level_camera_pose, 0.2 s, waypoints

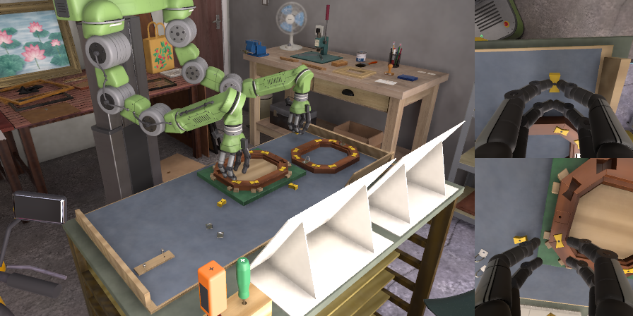R -20 657 1158, 1 100 0, 59 -1 80, 40, tips 19 -28 147, 18 28 147, -18 28 147, -18 -28 147. L 266 702 1608, 0 100 0, 80 0 60, 4, tips 19 11 146, 18 -9 146, -18 -5 144, -18 5 144. Base. Camera 1633, -1 46 89, 100 2 0
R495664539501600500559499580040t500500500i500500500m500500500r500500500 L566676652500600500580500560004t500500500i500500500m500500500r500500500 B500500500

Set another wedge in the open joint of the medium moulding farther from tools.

R492664534501600500585499552041m500500501r500500501 L564667645500600500582500557000t500481490i500531482m500525485r500475485
